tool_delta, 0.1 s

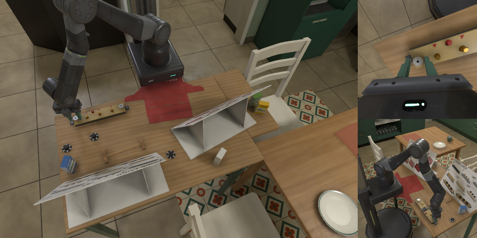R -480 932 587, 0 100 0, 99 0 12, 36. Base. Camera 1770, 4 84 54, 100 -4 0

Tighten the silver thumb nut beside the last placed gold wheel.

R499500501500500444500
